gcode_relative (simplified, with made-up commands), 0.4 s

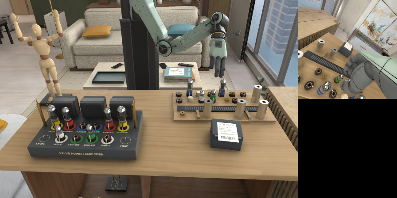R 412 452 172, 2 0 -100, 99 -17 2, 36, tips 20 29 149, 31 83 150, 8 84 150, -13 48 80. Base. Camera 1511 185 703, -84 -7 -53, -6 100 -4

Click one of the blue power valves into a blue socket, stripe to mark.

G91 G1 X-25.2 Y34.9 Z-25.9 A-0.3 B0.8 C-1.0 S35.7
